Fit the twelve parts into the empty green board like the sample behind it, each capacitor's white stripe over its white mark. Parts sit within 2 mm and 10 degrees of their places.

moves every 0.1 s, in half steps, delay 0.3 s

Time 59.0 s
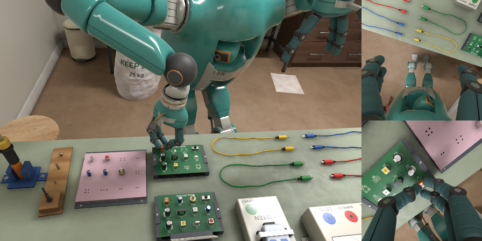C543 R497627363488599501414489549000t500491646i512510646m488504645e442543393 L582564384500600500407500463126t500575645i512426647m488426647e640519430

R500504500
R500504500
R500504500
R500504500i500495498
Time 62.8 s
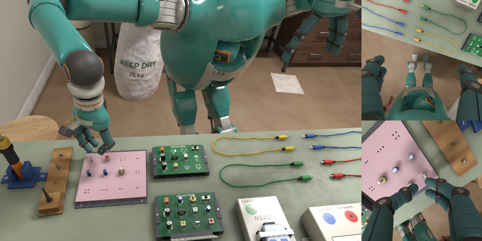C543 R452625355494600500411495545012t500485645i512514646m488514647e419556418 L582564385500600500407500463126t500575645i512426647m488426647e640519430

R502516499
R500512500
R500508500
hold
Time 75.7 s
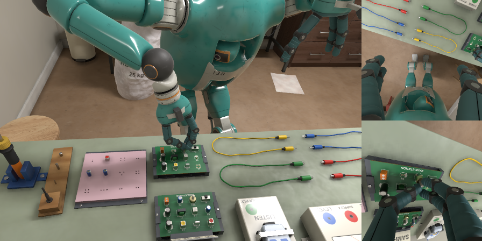C543 R511625361533593487587475543000t500492646i512508647m488502646e430548403 L582564385500600500407500463126t500575645i512426647m488426647e640519430

R500502500500512500500
R500504500500514500500
hold
R500504500
R500504500
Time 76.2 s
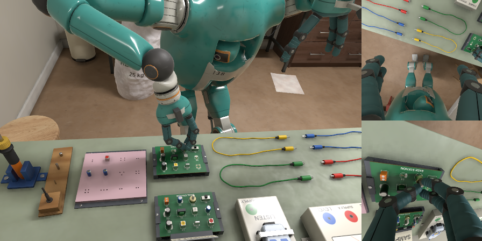C543 R511625361533593485588475539000t500492646i512508647m488502646e430548403 L582564384500600500407500463126t500575645i512426647m488426647e640519430

R500504500
R500504500
R500504500
R500504500
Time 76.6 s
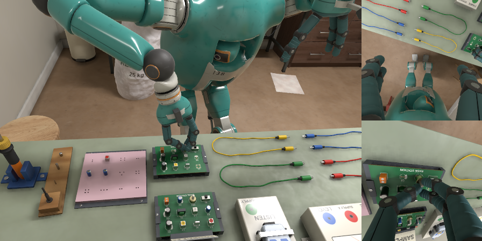C543 R511626361532593484590475536000t500492646i512508647m488502646e430548403 L582564385500600500407500463126t500575645i512426647m488426647e640519430

R500504500
hold
R500500500
hold
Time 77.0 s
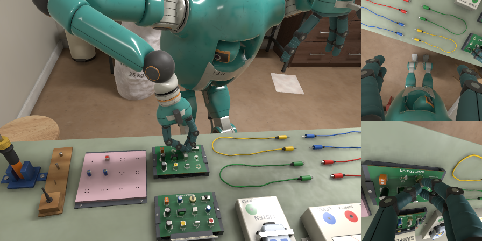C543 R511627361532593484590475536000t500492646i512507647m488502646e430548403 L582564384500600500407500463126t500575645i512426647m488426647e640519430

hold
hold
hold
hold
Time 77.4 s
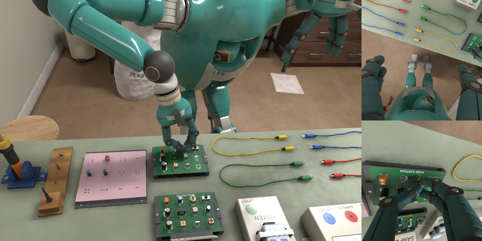C543 R511627361532593484590475536000t500492646i512508647m488502646e430548403 L582564385500600500407500463126t500575645i512426647m488426647e640519430

R500500500500490500500t500503498i500496498m500499499
R500500500500480500500t500501500i500499500m500499500
Rt500499500i500501500m500501500
R501500497498494501500t500497500i500503500m500503500
Rt500496500i500504500m500504500
R500500500500500500500t500494500i500506500m500508501
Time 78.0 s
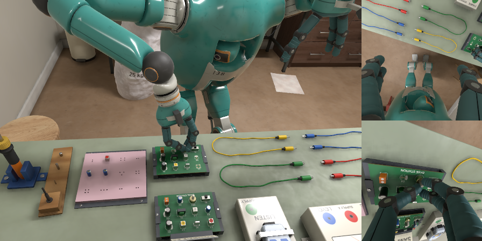C543 R511627362533593487587475543000t500492646i512508647m488502645e430548403 L582564385500600500407500463126t500575645i512426647m488426647e640519430

R500496500m500509501
R500492500i500502499
R498488501
R496486499501498502500m500502500
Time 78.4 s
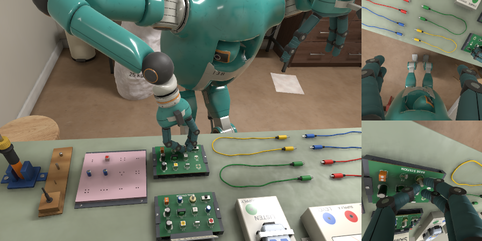C543 R511627361533593487586476545004t500488646i512512647m488506646e430548402 L582564384500600500407500463126t500575645i512426647m488426647e640519430

R482484497499492504500
R462484494499484509500
R435486488499472515500
R410490484501462521500
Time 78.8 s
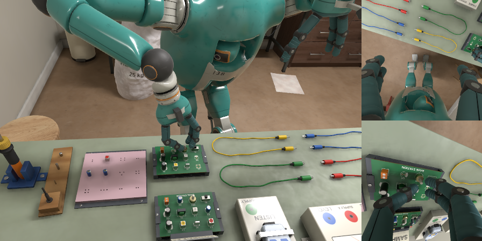C543 R511625361533593487586476546011t500485646i512514646m488513646e430548403 L582564385500600500407500463126t500575645i512426647m488426647e640519430

R394494480502454525500
R390498480503450527500
R388504480504448526500
R390510480508450523500
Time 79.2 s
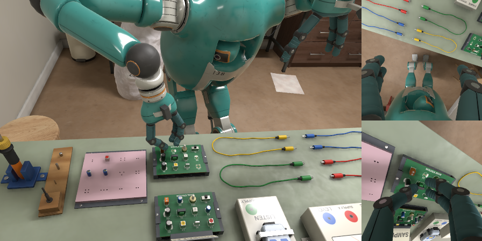C543 R497622359525596493577484562012t500485646i512514646m488514646e425551408 L582564385500600500407500463126t500575645i512426647m488426647e640519430

R403516482508456518500e501494502
R424520487507464515500
R451522491504476511500
R475522496503488508500
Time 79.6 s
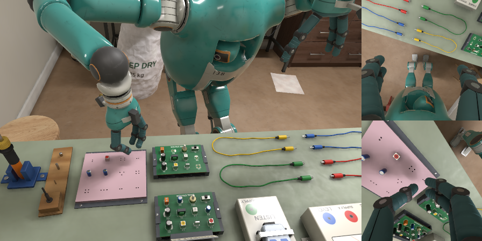C543 R473623355510600503551493586012t500485646i512514646m488514646e423554412 L582564385500600500407500463126t500575645i512426647m488426647e640519430

R491522499
R497520499498498501500
R500516500
R501512502500500500500
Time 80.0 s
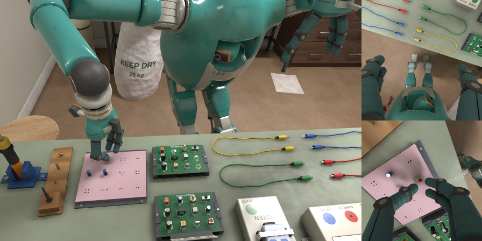C543 R461627354501600508535493594012t500485646i512514646m488514646e423553411 L582564385500600500407500463126t500575645i512426647m488426647e640519430

R500508500
hold
hold
hold
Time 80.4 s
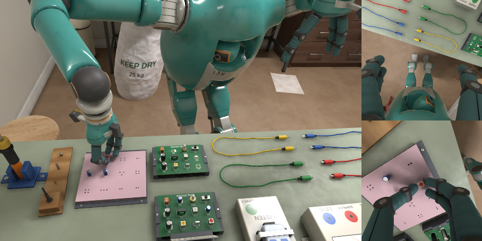C543 R461631354500600507534493594012t500485646i512514646m488514646e424553410 L582564385500600500407500463126t500575645i512426647m488426647e640519430

Rt500506499i500495500m500495500
R500502500
Rt500506499
Rt500499500i500501500m500495500
Rt500499500m500495500
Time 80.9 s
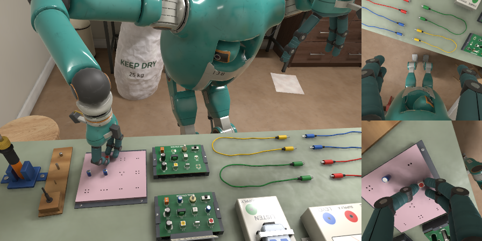C543 R461631354500600507534493594007t500488646i512512647m488512647e424552410 L582564385500600500407500463126t500575645i512426647m488426647e640519430

Rt500501500i500499500m500498500
Rt500505499i500496499m500499499
Rt500507497i500494498m500499498
R502496499t500504498i500496498m500500499
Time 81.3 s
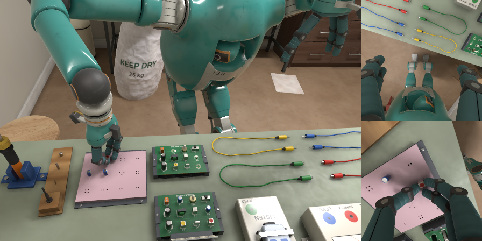C543 R461631354500600507534493594004t500488646i512512647m488506647e424552410 L582564385500600500407500463126t500575645i512426647m488426647e640519430

R500490500t500504499i500495499
R500480500t500503499i500494498
R502470499
R512464498
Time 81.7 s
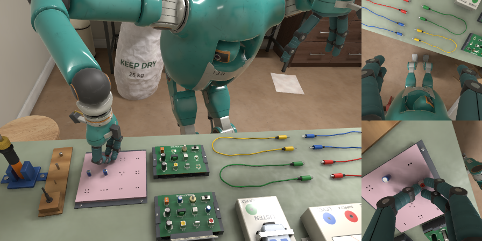C543 R461631354500600507534493594001t500491645i512512647m488505645e424552410 L582564384500600500407500463126t500575645i512426647m488426647e640519430

R527464497500502500500
R551468496502504499500
R576476494502504499500
R596486491503504501500
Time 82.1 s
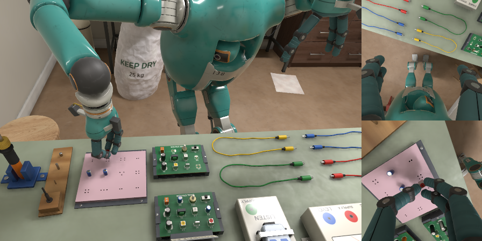C543 R462625353501600507534493594001t500490645i512511647m488506645e423553411 L582564385500600500407500463126t500575645i512426647m488426647e640519430

R607496492503506501500
R613500492502506499500
R613502490503506497500m500499500
R613504490504506499500e582478443
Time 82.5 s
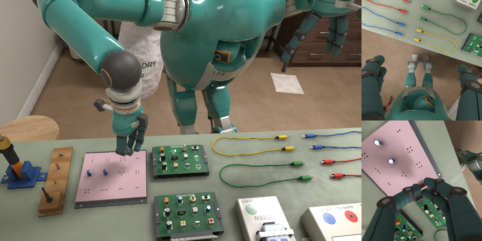C543 R477620352500600508537492593001t500490645i512511647m488506645e430548403 L582564385500600500407500463126t500575645i512426647m488426647e640519430

R611506490502506499500e584484449
R601510494502504499500t500504499
R587512494501504497500
R562516496
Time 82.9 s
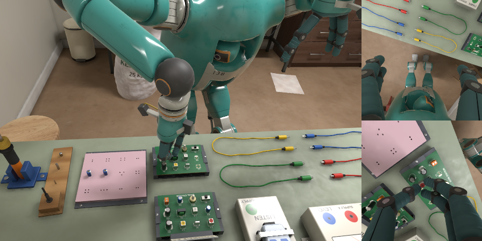C543 R504620350500599511541490590001t500490645i512511647m488505645e447540390 L582564385500600500407500463126t500575645i512426647m488426647e640519430

R535516497499502498500t500504498
R514514497
R504512499
R500510500500500500500
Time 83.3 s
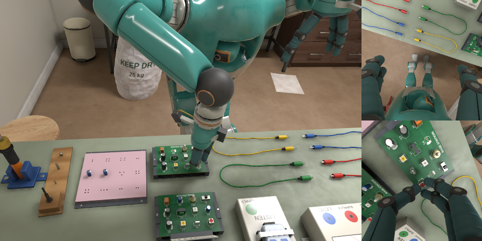C543 R520623348501599512544489589000t500491646i512511647m488505645e463538382 L582564384500600500407500463126t500575645i512426647m488426647e640519430

R498510501
R500508500
R500504500
hold
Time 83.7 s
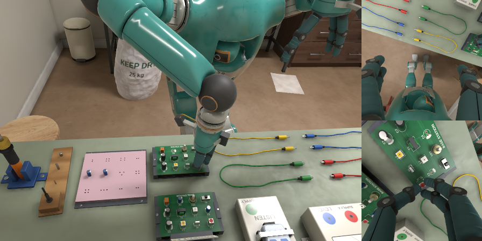C543 R521625348502599511544489589000t500491645i512511647m488505645e466539381 L582564385500600500407500463126t500575645i512426647m488426647e640519430

hold
R500502500500498500500
R500504500500496500500
R499506498499494498500
R497506499
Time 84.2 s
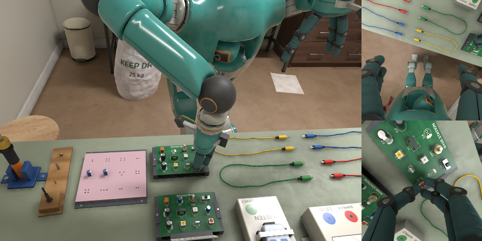C543 R521626348502599511544489589000t500491645i512511647m488505645e466539381 L582564385500600500407500463126t500575645i512426647m488426647e640519430

R498504501
R500504500
R500504500
R500504500t500503499i500493497
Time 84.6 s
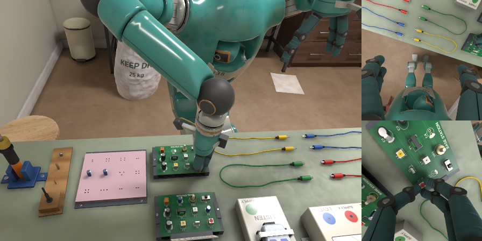C543 R521627348502599511541489591000t500491645i512511647m488505645e466539381 L582564384500600500407500463126t500575645i512426647m488426647e640519430

R500504500
R500504500
hold
R500502500
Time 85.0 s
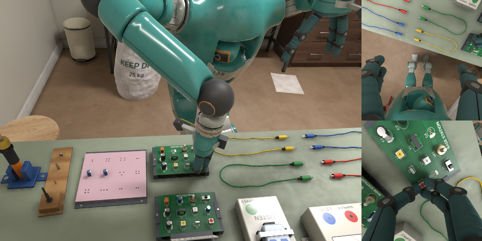C543 R521628348502599511541489591000t500491645i512511647m488505645e466540381 L582564384500600500407500463126t500575645i512426647m488426647e640519430

hold
R500500500
Rt500504498
hold
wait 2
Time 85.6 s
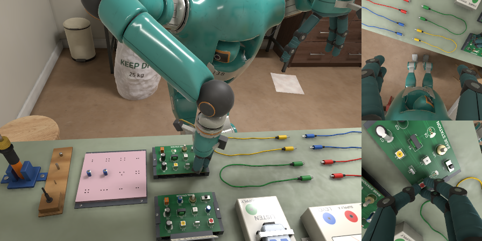C543 R521628348502599511541489591000t500490645i512511647m488505645e466540381 L582564385500600500407500463126t500575645i512426647m488426647e640519430

hold
R500500500500488500500i500494498
R503500501500476500500t500501499i500498499
R503500501501482502500t500499500i500501500
Rt500498500i500502500m500502500
